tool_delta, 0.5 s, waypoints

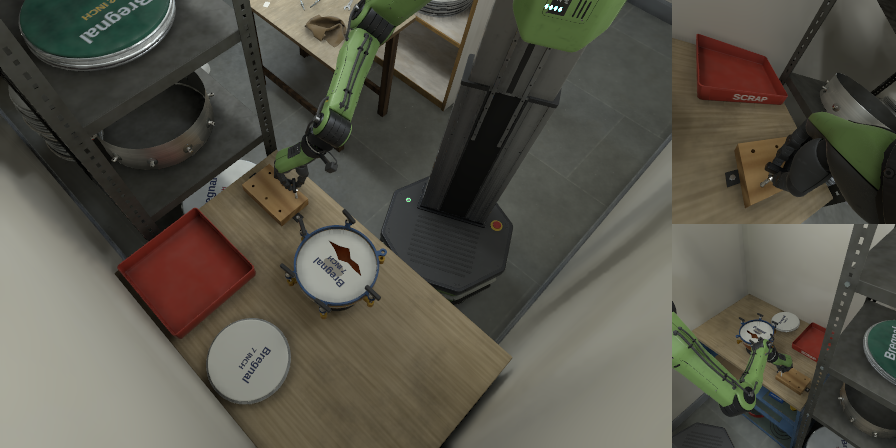R -107 1019 639, 2 100 -3, -100 2 0, 6, tips 15 36 124, 24 55 126, 6 57 125, -10 42 56. Base. Camera 1116, 0 89 46, 100 0 0

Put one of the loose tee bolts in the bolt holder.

R499501526501499482494t502512496i498493497m499496498r500501499 B500500500
